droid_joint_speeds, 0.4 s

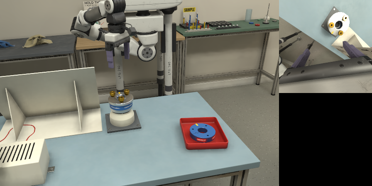R joints 88 112 -57 113 -55 109 -18, 564 -151 248, -1 0 -100, 82 -58 0, 110. Torso joints 556. Base. Camera 1557 -156 588, -89 7 -45, 10 99 -4

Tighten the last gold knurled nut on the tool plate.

done
